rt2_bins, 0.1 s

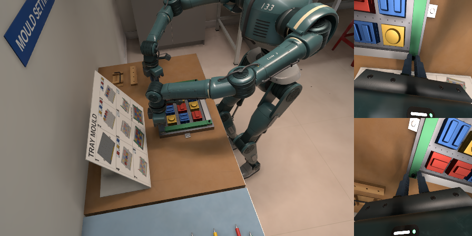R 530 -161 55, 0 0 -100, -26 97 0, 22. L 602 111 53, -1 0 -100, 36 93 0, 9. Base. Camera 750 720 832, -22 -61 -76, -91 41 -6

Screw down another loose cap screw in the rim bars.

0 128 128 128 128 127 108 205 128 128 128 128 128 149 255 128 128 128
